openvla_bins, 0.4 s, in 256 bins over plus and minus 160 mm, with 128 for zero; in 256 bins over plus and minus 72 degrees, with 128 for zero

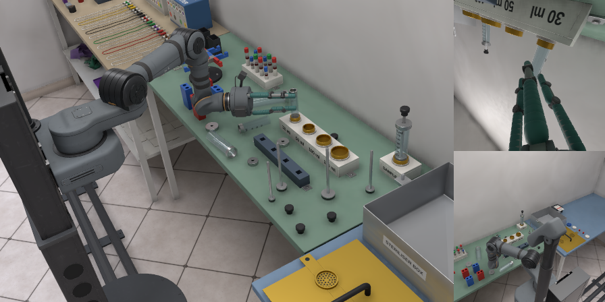R 213 -168 1728, 98 -1 -21, 20 36 91, 38. Base. Camera 1069, -13 -79 -60

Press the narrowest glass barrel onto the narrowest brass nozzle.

131 136 135 128 127 131 0 128 128 128
